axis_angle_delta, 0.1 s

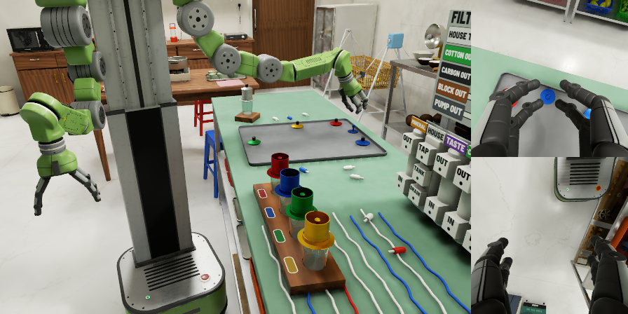R 358 -285 94, 0 0 -100, 0 100 0, 126, tips 18 -74 147, 18 74 147, -18 74 147, -18 -74 147. L 145 885 117, 1 49 -87, 100 -1 0, 30, tips 19 23 147, 18 -23 146, -18 -17 147, -18 18 147. Base. Camera 1279 -163 579, -84 34 -42, 39 92 -4

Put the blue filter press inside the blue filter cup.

right position: 0.0 0.0 0.0; rotation: 0.63 0.77 -0.12 0.1
left position: -0.3 0.7 0.0; rotation: 0.99 -0.08 -0.14 0.8; gripper: 3.0; thumb: 0.0 0.0 0.0; index: 0.0 0.0 0.0; middle: 0.0 0.0 0.1; ring: 0.0 -0.1 0.1
base: 0.0 0.0 0.0
